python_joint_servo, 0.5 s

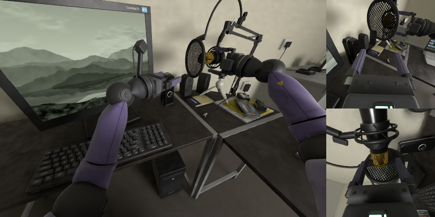R joints 74 66 -27 75 -79 36 64, 550 -370 277, 97 26 0, -1 5 -100, 68. L joints 70 -15 -23 78 49 -50 158, 515 -165 243, 49 -87 0, -87 -49 0, 68. Torso joints 170. Camera 172 -31 367, 78 -26 -57, -32 -95 0
right.servo_j([1.288, 1.144, -0.467, 1.301, -1.386, 0.623, 1.111])
right.gripper.move(0.068)
left.servo_j([1.229, -0.257, -0.406, 1.364, 0.855, -0.867, 2.757])
left.gripper.move(0.068)
torso.move(0.170)

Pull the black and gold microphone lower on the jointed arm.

right.servo_j([1.403, 0.983, -0.512, 1.135, -1.446, 0.642, 0.976])
right.gripper.move(0.058)
left.servo_j([1.228, -0.257, -0.407, 1.367, 0.853, -0.868, 2.759])
